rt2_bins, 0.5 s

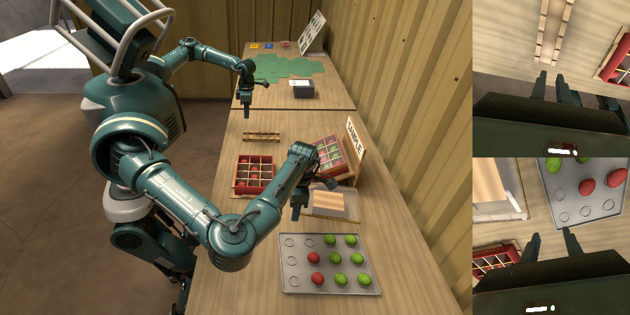R 457 -253 111, -1 0 -100, -25 -97 1, 44. L 419 297 140, -1 -1 -100, -24 -97 1, 20. Base. Camera 224 -758 746, 10 78 -62, 99 -16 -4

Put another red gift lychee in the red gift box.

0 149 51 107 129 128 128 145 128 128 128 128 128 128 209 128 128 128
